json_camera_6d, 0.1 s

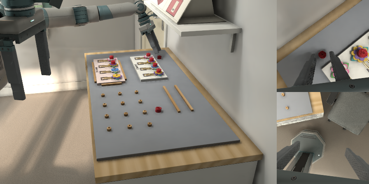R -259 -26 714, 0 89 46, -15 46 -88, 128. L 109 -240 1662, 41 87 28, -33 43 -84, 39. Base. Camera 616, -1 -89 -46
{"right": {"position": [-0.259, -0.026, 0.714], "rotation": [0.988, 0.067, -0.136, -0.152, 0.456, -0.877], "gripper": 0.128}, "left": {"position": [0.109, -0.240, 1.662], "rotation": [0.851, -0.254, -0.460, -0.328, 0.427, -0.843], "gripper": 0.039}, "base": [0.000, 0.000, 0.000]}

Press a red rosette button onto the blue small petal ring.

{"right": {"position": [-0.260, -0.026, 0.714], "rotation": [0.988, 0.067, -0.136, -0.152, 0.457, -0.876], "gripper": 0.128}, "left": {"position": [0.112, -0.236, 1.666], "rotation": [0.848, -0.253, -0.466, -0.329, 0.438, -0.837], "gripper": 0.039}, "base": [0.000, 0.000, 0.000]}
